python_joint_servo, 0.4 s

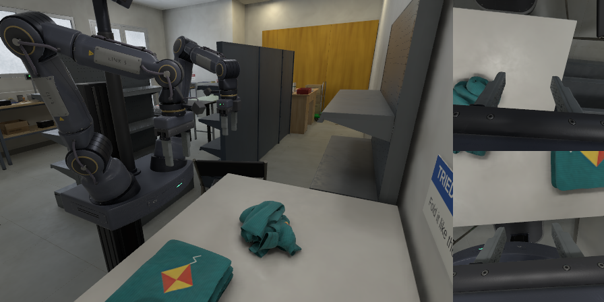R joints -35 7 -9 109 -17 73 32, 349 -131 1064, 0 1 -100, 0 -100 -1, 66. L joints -5 3 13 111 -21 74 25, 349 189 1065, 0 0 -100, 0 100 0, 66. Torso joints 503. Base. Camera 770 -631 1302, -44 83 -33, 89 46 -3
right.servo_j([-0.614, 0.131, -0.161, 1.906, -0.301, 1.275, 0.565])
right.gripper.move(0.066)
left.servo_j([-0.089, 0.044, 0.230, 1.930, -0.359, 1.296, 0.440])
left.gripper.move(0.066)
torso.move(0.503)
base.move(0.000, 0.000, 0.000)

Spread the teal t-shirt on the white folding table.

right.servo_j([-0.585, 0.190, -0.164, 1.867, -0.298, 1.247, 0.459])
right.gripper.move(0.038)
left.servo_j([-0.094, 0.097, 0.232, 1.920, -0.374, 1.262, 0.466])
left.gripper.move(0.072)
